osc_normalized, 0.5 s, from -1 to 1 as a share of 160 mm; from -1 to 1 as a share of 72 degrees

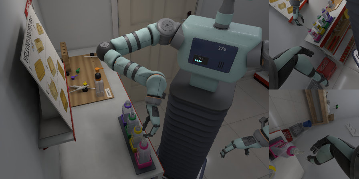R 448 -132 238, 35 -35 -87, 66 75 -3, 17, tips 13 24 104, 18 54 106, 4 54 106. L 337 211 182, 0 0 -100, -50 87 0, 81, tips 13 10 103, 18 -89 104, 3 -90 105. Base. Camera 906 49 879, -68 -35 -65, -47 88 1

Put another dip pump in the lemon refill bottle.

[0.000, -0.005, 0.068, 0.196, 0.197, -0.017, 0.57, 0.000, 0.000, 0.000, 0.000, 0.000, 0.000, 0.000, 0.000, 0.000, 0.000, 0.000, 0.000, 0.000, 0.000, 0.000, -1.00, 0.000, 0.000, 0.000, 0.000, 0.000, 0.000, 0.000, 0.000, 0.000, 0.000, 0.000, 0.000]
